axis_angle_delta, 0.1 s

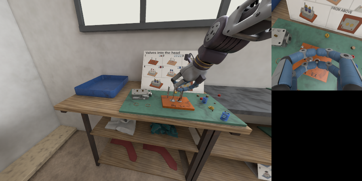R 770 66 94, 54 19 -82, 34 -94 0, 0, tips 18 -8 130, 18 6 130, -18 8 131, -18 -8 131. Base. Camera 314 207 261, 90 17 -40, 18 -98 0

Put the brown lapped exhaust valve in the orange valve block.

position: 0.0 0.0 -0.1; rotation: 0.12 -0.99 0.01 0.1; thumb: 0.0 0.1 -0.1; index: 0.0 -0.1 -0.1; middle: 0.0 -0.3 -0.2; ring: 0.0 0.3 -0.2
base: 0.0 0.0 0.0
